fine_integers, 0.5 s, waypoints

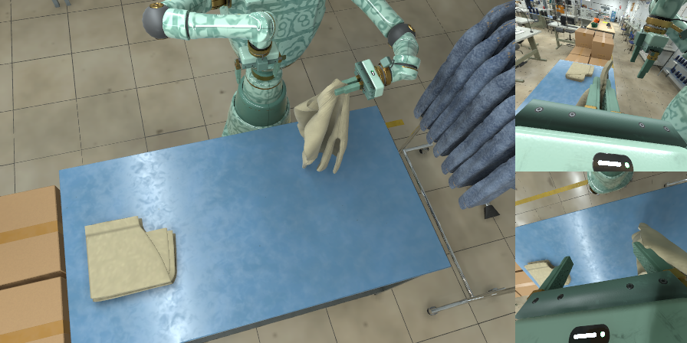R 377 -167 478, 0 0 -100, 0 100 0, 110. L 522 40 535, 1 -98 -21, -100 1 -6, 6. Base. Camera 1141 -436 1497, -39 16 -91, 27 96 6
37692,-16705,47770,6,-31368,10,11000,52240,4009,53459,13286,-14121,11508,619,0,0,0

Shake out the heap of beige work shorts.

37663,-16715,47777,6,-31372,11,11000,52232,4101,53532,13732,-12921,11698,504,-3,-13,0
